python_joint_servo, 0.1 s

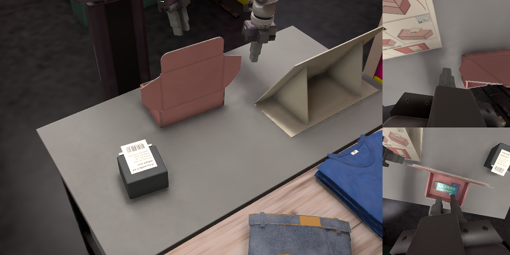R joints -22 22 26 79 2 40 -5, 511 0 316, 20 11 -97, 42 -91 -2, 22. L joints 6 57 14 57 7 53 -26, 586 222 184, -1 -10 -99, -27 -96 10, 0. Torso joints 798. Base. Camera 1527 -491 1029, -63 32 -71, 47 89 -1
right.servo_j([-0.384, 0.376, 0.460, 1.382, 0.042, 0.694, -0.081])
right.gripper.move(0.022)
left.servo_j([0.105, 0.994, 0.243, 1.001, 0.129, 0.924, -0.462])
left.gripper.move(0.000)
torso.move(0.798)
base.move(0.000, 0.000, 0.000)

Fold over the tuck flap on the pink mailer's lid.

right.servo_j([-0.348, 0.511, 0.371, 1.219, -0.052, 0.827, 0.250])
right.gripper.move(0.014)
left.servo_j([0.105, 0.997, 0.242, 0.998, 0.128, 0.925, -0.461])
left.gripper.move(0.003)
